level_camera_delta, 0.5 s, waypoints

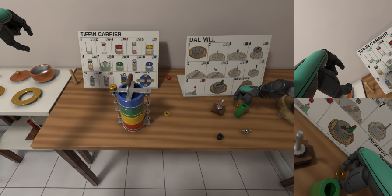R 460 526 471, 0 100 -1, -18 1 98, 11, tips 15 28 124, 15 64 125, 6 44 67, -10 40 59, -21 40 54. L -383 192 445, 0 85 53, 0 53 -85, 25, tips 15 -19 124, 15 -75 126, 6 -43 74, -10 -40 66, -22 -39 60. Base. Head 0 42. Camera 542, 0 72 70, 100 0 0

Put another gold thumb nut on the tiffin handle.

R500449501500500500489t500508498i501492498m500501496r500501497l500501498 L500500500500500500501t500500500i500500500m500500500r500500500l501500500 B500500500
